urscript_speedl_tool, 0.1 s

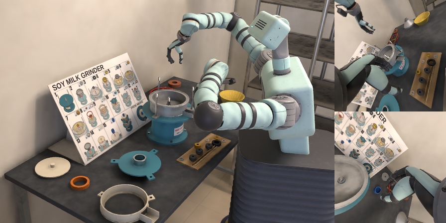R 72 643 1748, 20 98 -6, -82 20 54, 34, tips 12 16 105, 18 63 105, 3 62 105. L 175 695 1427, 1 100 1, 40 1 -91, 55, tips 13 -6 104, 18 -73 106, 4 -73 105. Base. Camera 978, 2 46 89, 100 -5 0

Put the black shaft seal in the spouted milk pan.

speedl(in_tool([0.000, 0.000, 0.000, 0.00, 0.00, 0.00]), a=5) # right
rq_move(150) # right
set_thumb([0.000, 0.000, 0.000]) # right
set_index([0.000, 0.000, 0.000]) # right
set_middle([0.000, 0.000, 0.000]) # right
speedl(in_tool([0.007, 0.000, 0.004, -0.04, -0.05, 0.04]), a=5) # left
rq_move(80) # left
set_thumb([0.000, 0.000, 0.000]) # left
set_index([0.000, 0.000, 0.000]) # left
set_middle([0.000, 0.000, 0.000]) # left
set_base([0.000, 0.000, 0.00])
